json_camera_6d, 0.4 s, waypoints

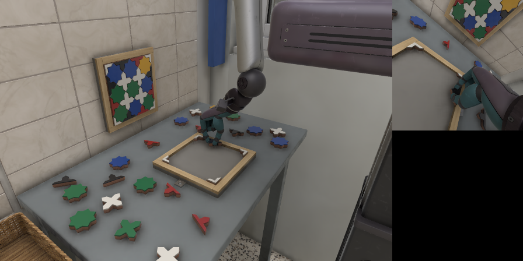R 49 31 837, 1 89 46, -80 -28 54, 5, tips 16 32 124, 16 59 126, 6 45 62, -10 43 56, -22 42 51. Base. Camera 449, -1 -89 -47
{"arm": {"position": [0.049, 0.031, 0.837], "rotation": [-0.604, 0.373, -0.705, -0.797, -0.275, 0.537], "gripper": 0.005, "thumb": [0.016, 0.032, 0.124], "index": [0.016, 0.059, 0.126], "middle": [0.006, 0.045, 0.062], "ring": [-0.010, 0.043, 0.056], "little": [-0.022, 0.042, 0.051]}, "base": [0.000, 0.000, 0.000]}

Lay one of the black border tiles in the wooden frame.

{"arm": {"position": [0.049, 0.031, 0.837], "rotation": [-0.604, 0.373, -0.705, -0.797, -0.275, 0.537], "gripper": 0.015, "thumb": [0.016, 0.023, 0.124], "index": [0.016, 0.068, 0.125], "middle": [0.006, 0.044, 0.065], "ring": [-0.010, 0.042, 0.057], "little": [-0.021, 0.041, 0.053]}, "base": [0.000, 0.000, 0.000]}
